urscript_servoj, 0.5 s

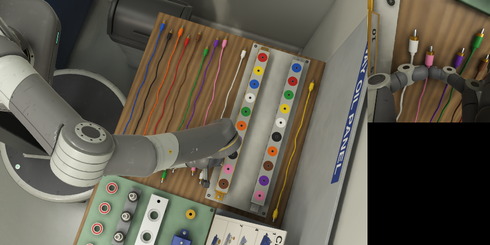R joints 45 67 43 95 138 -68 46, 555 -158 -1, -21 -9 -97, -98 0 21, 0, tips 0 -13 158, 30 112 168, 0 8 161, -30 112 168. Torso joints 871. Base. Camera 540 -367 1408, -2 23 -97, 100 9 0
servoj([0.7897, 1.1753, 0.7552, 1.6564, 2.4025, -1.1945, 0.7951])
rq_move(255)
set_thumb([0.000, -0.013, 0.158])
set_index([0.030, 0.112, 0.168])
set_middle([0.000, 0.008, 0.161])
set_ring([-0.030, 0.112, 0.168])
set_torso([0.871])
set_base([0.000, 0.000, 0.0000])

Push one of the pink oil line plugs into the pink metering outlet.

servoj([0.8040, 1.1258, 0.7745, 1.6750, 2.4589, -1.2277, 0.7851])
set_thumb([0.000, -0.004, 0.153])
set_index([0.030, 0.103, 0.172])
set_middle([0.000, -0.007, 0.152])
set_ring([-0.030, 0.103, 0.172])
set_base([0.000, 0.000, -0.0001])
